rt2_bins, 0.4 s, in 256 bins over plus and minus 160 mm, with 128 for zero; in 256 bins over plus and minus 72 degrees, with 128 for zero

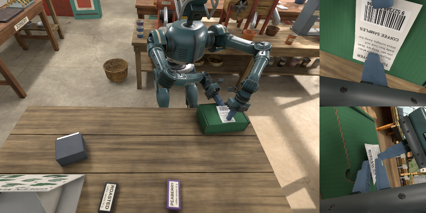R 471 66 102, 94 20 -29, 30 -5 95, 11. L 567 59 97, 10 -24 -97, 16 96 -22, 0. Base. Camera 1027 -518 828, -64 23 -73, 29 96 5

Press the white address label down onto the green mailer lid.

0 124 127 130 128 128 128 227 128 128 128 128 128 128 255 128 128 128
